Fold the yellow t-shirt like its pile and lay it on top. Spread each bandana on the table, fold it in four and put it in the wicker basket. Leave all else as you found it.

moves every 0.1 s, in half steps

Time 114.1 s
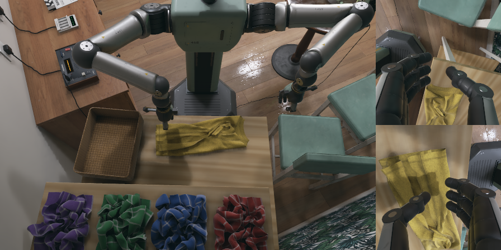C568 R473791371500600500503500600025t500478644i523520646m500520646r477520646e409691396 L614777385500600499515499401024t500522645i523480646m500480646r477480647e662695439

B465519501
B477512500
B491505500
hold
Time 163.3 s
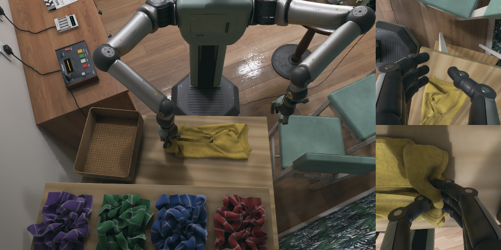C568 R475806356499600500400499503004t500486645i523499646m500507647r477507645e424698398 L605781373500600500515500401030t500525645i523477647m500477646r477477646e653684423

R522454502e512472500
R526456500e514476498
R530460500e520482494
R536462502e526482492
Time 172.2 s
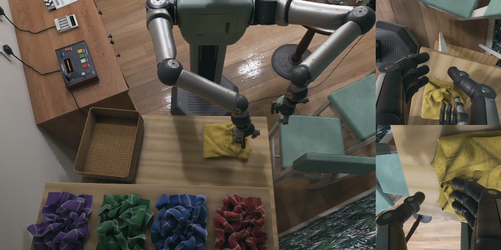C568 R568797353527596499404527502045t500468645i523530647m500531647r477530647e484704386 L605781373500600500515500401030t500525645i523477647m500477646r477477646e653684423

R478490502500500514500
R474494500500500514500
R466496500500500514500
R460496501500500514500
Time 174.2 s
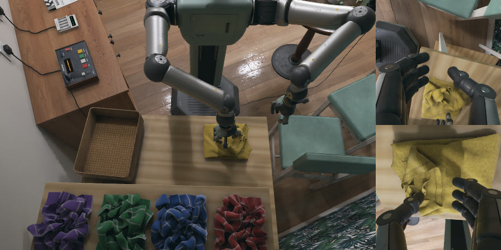C568 R545797353515599500401515502046t500468645i523531647m500531647r477531647e471698386 L605781373500600500515500401030t500525645i523477647m500477646r477477646e653684423

R500512506500500480500
R498514508500500480500
R498514506500500482500
R500524506500500486500
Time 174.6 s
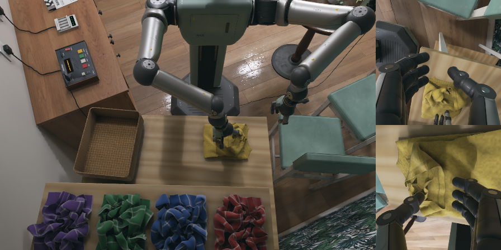C568 R545800354529596499404529502046t500468645i523531647m500531647r477531647e460704385 L605781373500600500515500401030t500525645i523477647m500477646r477477646e653684423

R500532504500500490500
R500534504500500494500
R500530504500500496500
R500516504
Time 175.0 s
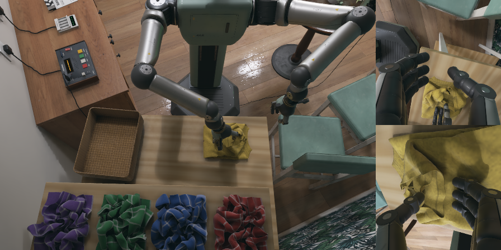C568 R546807355534594499406534502046t500468645i523531647m500531647r477531647e458710385 L605781373500600500515500401030t500525645i523477647m500477646r477477646e653684423

hold
hold
R500500502t500501500i500499500m500499500r500499500
Rt500504500i500496500m500495500r500495500
R502500502t500505500i500495500r500494500
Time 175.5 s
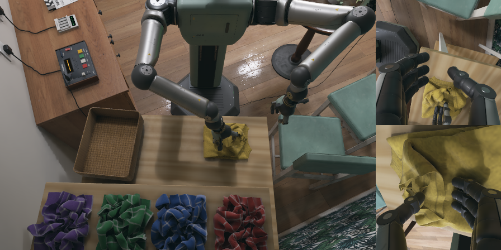C568 R546808355534594499406534502042t500469645i523529647m500529647r477528647e458710385 L605781373500600500515500401030t500525645i523477647m500477646r477477646e653684423

Rt500505500i500495500m500495500r500494500
R502498502t500505500i500495500m500495500r500494500
R502498500t500505500i500495500m500495500r500494500
R502498500t500505500i500495500m500495500r500494500
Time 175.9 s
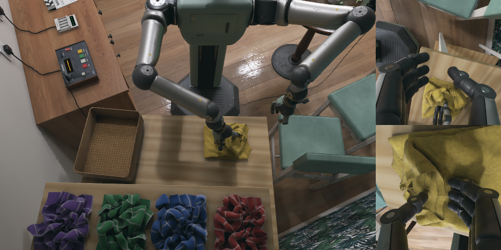C568 R547808354534594499406534502031t500475645i523524646m500523647r477522647e459710385 L605781373500600500515500401030t500525645i523477647m500477646r477477646e653684423

R502498502t500505500i500495500m500495500r500494500
Rt500505500i500495500m500495500r500494500
R502500502t500505500i500495500m500495500r500494500
Rt500505500i500495500m500494500r500494500
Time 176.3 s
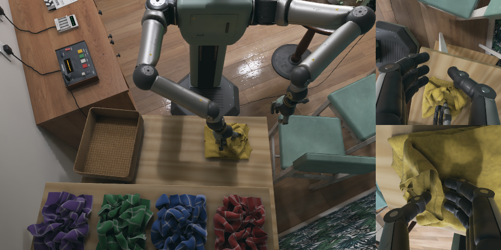C568 R548808354534594499406534502020t500480645i523518647m500518647r477515647e459710385 L605781373500600500515500401030t500525645i523477647m500477646r477477646e653684423

R502498502t500505500i500495500m500494500r500494500
Rt500505500i500495500m500494500r500494500
R502498502t500505500i500495500m500494500r500494500
Rt500505500i500495500m500494500r500494500
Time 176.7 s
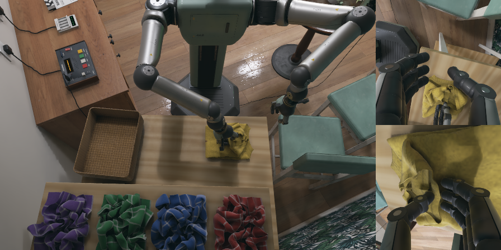C568 R548808354534594499406534502009t500485645i523513647m500512647r477509647e460710385 L605781373500600500515500401030t500525645i523477647m500477646r477477646e653684423

R502498502t500505500i500495500m500494500r500494500
R502498502t500505500i500495500m500494499r500494499
R502498502t500505500i500495500m500494499r500494499
Rt500505500i500495500m500494500
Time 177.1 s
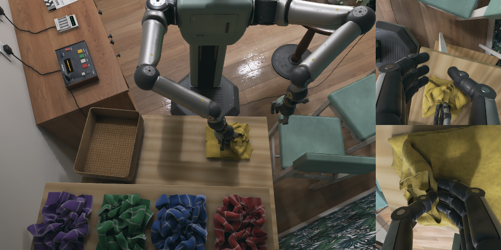C568 R549808354534594499406534502000t500489645i523508647m500507647r477502647e461710385 L605781373500600500515500401030t500525645i523477647m500477646r477477646e653684423

Rt500505500i500495500m500494500
Rt500506499i500495500m500493499
Rt500507499i500494500m500496498
Rt500506497i500498499m500493497r500498499
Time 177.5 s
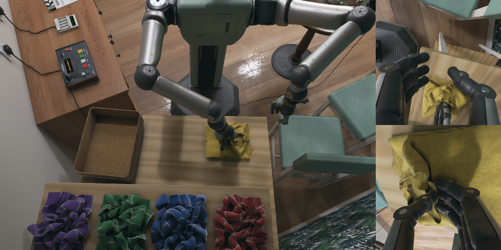C568 R549808354534594499406534502000t500490646i523503647m500507649r477500646e461710385 L605781373500600500515500401030t500525645i523477647m500477646r477477646e653684423

Rt500510496i500497498m500490496r500496499
Rt500513494i500496497m500487495r500495498
hold
hold
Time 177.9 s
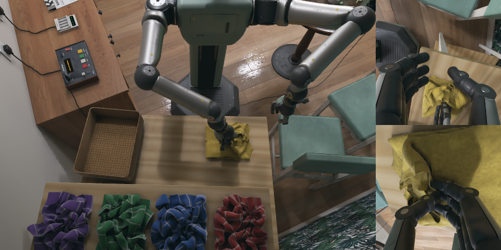C568 R549808354534594499406534502000t500495645i523499645m500506649r477496645e461710385 L605781373500600500515500401030t500525645i523477647m500477646r477477646e653684423

R500494502500500502500i500499500
R502490502500500504500m500489495
R504484502500500506500
R504482502500500508500
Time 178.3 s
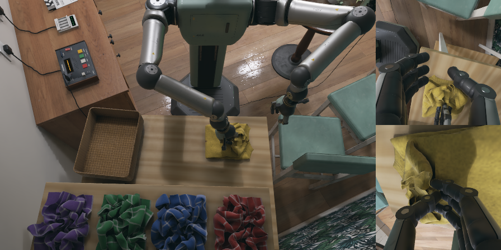C568 R550806354531595500405531502000t500496644i523498645m500508649r477496644e463709385 L605781373500600500515500401030t500525645i523477647m500477646r477477646e653684423

R506480502500500508500
R506480502500500510500
R506480502498500510500
R506480502498500508500
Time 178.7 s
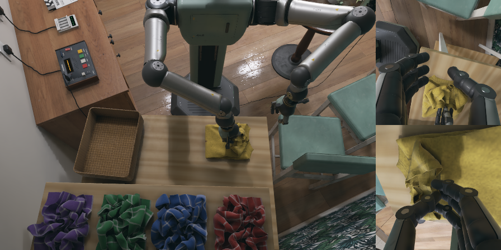C568 R552802354524597499403524502000t500496644i523498645m500508649r477496644e469705385 L605781373500600500515500401030t500525645i523477647m500477646r477477646e653684423

R506480502500500508500
R504480502500500508500
R504482502500500508500
R504488502500500506500
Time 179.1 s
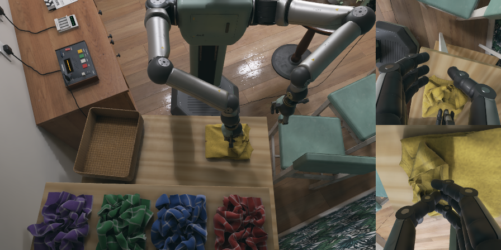C568 R553798354518598500402518502000t500496644i523498645m500508649r477496644e475701386 L605781373500600500515500401030t500525645i523477647m500477646r477477646e653684423

R500494502
Rt500498501i500506502m500496497r500508502
hold
hold
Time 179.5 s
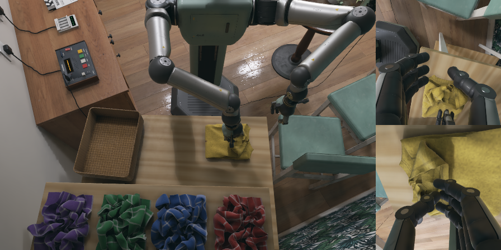C568 R553798354518598500402518502000t500494645i523502646m500508649r477501646e476701386 L605781373500600500515500401030t500525645i523477647m500477646r477477646e653684423

Rt500501499i500502500m500495497
Rt500503499i500499500m500494498r500500499
Rt500505498i500498499m500493497r500499499
Rt500506497i500498499m500492497r500498499
Rt500504498m500493497r500499500
Rt500504498
Rt500504498m500492497
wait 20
R498496500500500502500
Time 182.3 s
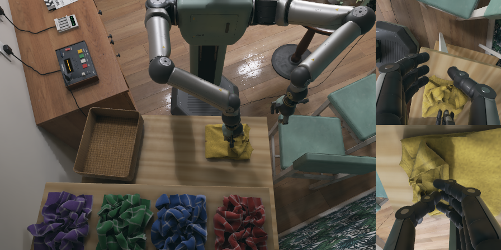C568 R553798354518598500402518502000t500496644i523501645m500509649r477501646e476701386 L605781373500600500515500401030t500525645i523477647m500477646r477477646e653684423

R496494498500500504500t500500499i500504501m500496498r500504501
R494490498500500508500t500487501i500515502m500507499r500515502
R492488498500500508500t500481501i500524502m500518498r500523501
R492488498500500508500t500476501i500519501m500516499r500519500
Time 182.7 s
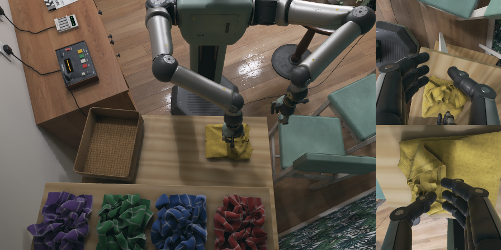C568 R552796353512599500401512502015t500485645i523517647m500517647r477516647e479699386 L605781373500600500515500401030t500525645i523477647m500477646r477477646e653684423

R492490498500500510500t500481500i500516500m500515499r500517500
R492490498500500510500t500488500
R492490498500500508500r500506500
R492490498500500508500i500503500
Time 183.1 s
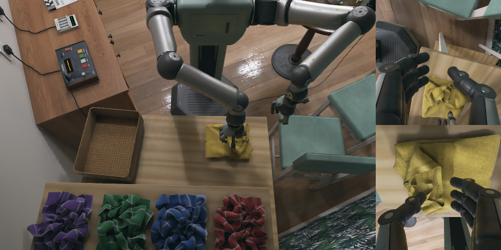C568 R550794353505600500400505502040t500470645i523528647m500528647r477529647e484697388 L605781373500600500515500401030t500525645i523477647m500477646r477477646e653684423

R494490498500500508500m500501500
R494490498500500508500
R494492498498500506500
hold
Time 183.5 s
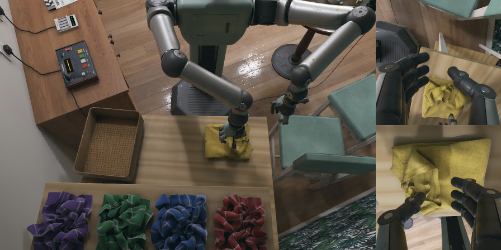C568 R549793352500600500400500502041t500470645i523529647m500528647r477529647e488695389 L605781373500600500515500401030t500525645i523477647m500477646r477477646e653684423

hold
hold
R490498504500504500500 L498498498500498500500t500504500i500496500m500496500r500496500
R482496504500508500500 L496498494500492500500t500507500i500492500m500492500r500493500
R470494502500512500500 L492498490498488498500t500511500i500490500m500489500r500490500
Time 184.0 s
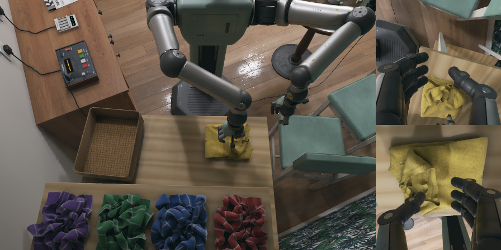C568 R548792352500600500400500505041t500470645i523529647m500528647r477529647e486695388 L605781372500600500518500402035t500527645i523474647m500474646r477474646e652684422

R462492503500514500500 L490500488498484498500i500491500m500491500r500491500
R452490507500518500500 L486500484500478500500
R446490509500520500500 L482502482500474500500
R442490509500522500500e448482499 L480502478500474500500t500502500e476494472
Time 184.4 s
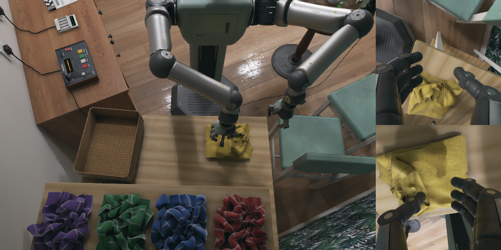C568 R538791353500600500402500518041t500470645i523529647m500528647r477529647e476694387 L602782368500600500533500406052t500535645i523466647m500466646r477466646e649684418

R438490509500522500500e448478503 L478502478500474500500
R438488509500522498500e444486503 L474504478498474500500
R438490511502522498500e442496503 L472506478498476498500
R436488511500524500500e442492507 L470506478500474498500
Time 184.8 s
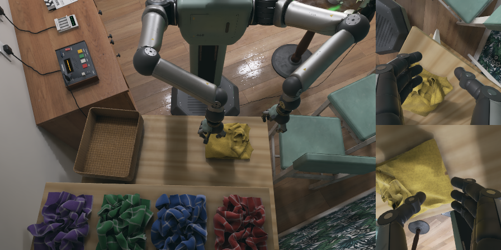C568 R525789354501600500406501535041t500470645i523529647m500528647r477529647e462690388 L596783363501600500551500414053t500536645i523465647m500466646r477465646e644683412

R436488511500524500500e444494509 L470504478500474500500
R436488513500522500500 L470504478498474500500
R436490515500522500500 L468506478498474500500
R434490513500526500500e444494515 L464508476498472496500
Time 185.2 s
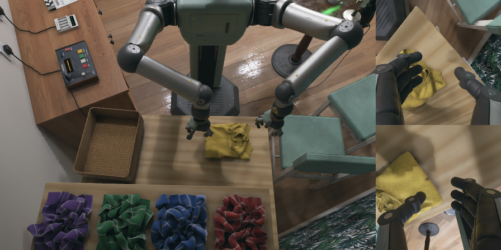C568 R511787357500600499414501551041t500470645i523529647m500528647r477529647e448689391 L590785358501600500568499426053t500536645i523465647m500466646r477465646e638684406

R432488515502528500500e450480521 L460508477496468492500
R430488517502530500500e448480525 L456510477496466492500
R432488519500530500500 L454512477496466492500
R430488521500530500500 L450514477494466490500
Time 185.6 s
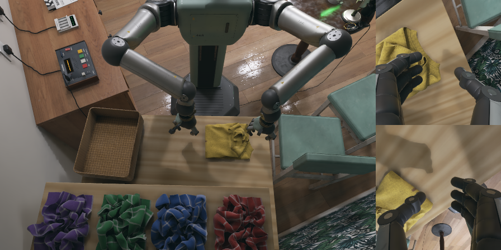C568 R496784360500600500428501569041t500470645i523529647m500528647r477529647e435685396 L580788352507600499584494446053t500536645i523465647m500466646r477465646e626685398

R430488521500530500500 L446516477494466490500
R428488523500530500500 L442518477496468492500
R428488525500530500500e442498537 L442518475496468492500
R430488525502530500500e451484541 L440520475494468492500
